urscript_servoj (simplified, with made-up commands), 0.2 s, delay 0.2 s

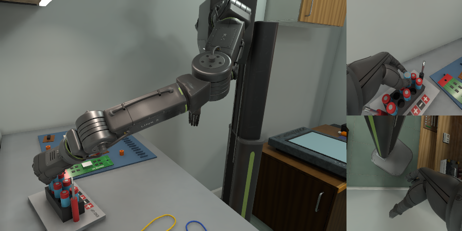R joints -58 10 -3 132 3 -72 -74, 87 -249 864, -5 -60 -80, 10 79 -60, 81, tips 13 -10 103, 18 89 104, 3 90 105, -11 90 102, -24 88 86. L joints 26 56 -30 51 110 -36 -14, 557 499 964, 21 -53 -82, -93 -36 -1, 6, tips 12 -26 104, 13 -52 105, 6 -37 53, -9 -36 47, -18 -35 43. Torso joints 901. Base. Camera 298 1018 1285, -6 -95 -31, -100 5 3
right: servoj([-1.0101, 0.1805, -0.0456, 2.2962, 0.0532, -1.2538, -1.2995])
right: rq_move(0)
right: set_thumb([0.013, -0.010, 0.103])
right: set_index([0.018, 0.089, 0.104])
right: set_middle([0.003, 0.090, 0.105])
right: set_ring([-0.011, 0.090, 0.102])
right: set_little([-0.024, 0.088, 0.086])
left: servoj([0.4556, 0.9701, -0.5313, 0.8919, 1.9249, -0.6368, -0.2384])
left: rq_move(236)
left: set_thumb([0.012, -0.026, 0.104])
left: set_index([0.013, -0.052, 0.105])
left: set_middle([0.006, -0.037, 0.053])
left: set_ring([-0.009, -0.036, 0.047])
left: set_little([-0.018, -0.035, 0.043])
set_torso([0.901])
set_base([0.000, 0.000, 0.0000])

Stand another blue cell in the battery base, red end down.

left: servoj([0.4648, 0.9363, -0.5202, 0.8388, 1.9318, -0.6444, -0.2892])
left: rq_move(255)
left: set_thumb([0.011, -0.026, 0.104])
left: set_index([0.013, -0.051, 0.105])
left: set_middle([0.006, -0.037, 0.054])
left: set_ring([-0.008, -0.035, 0.047])
left: set_little([-0.018, -0.036, 0.043])
set_base([0.000, 0.000, -0.0004])
